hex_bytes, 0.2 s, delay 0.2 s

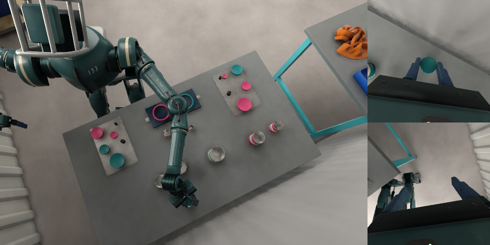R -823 978 234, 0 100 0, -100 0 -9, 110. L 29 984 -100, 34 85 -39, -76 0 -65, 40. Base. Camera 1146, 0 97 26, 100 0 0

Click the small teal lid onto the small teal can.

800800800800800800000800800800800800800FD5800800800
